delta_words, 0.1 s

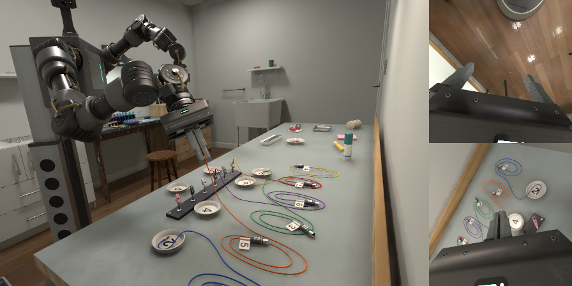R -32 143 475, 35 74 -57, -94 27 -22, 2. L -159 46 1136, 0 100 0, -20 0 98, 110. Camera 1097, -2 24 97, 100 6 0

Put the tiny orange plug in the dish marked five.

R left 14 down 2 near 5 close 2 L right 0
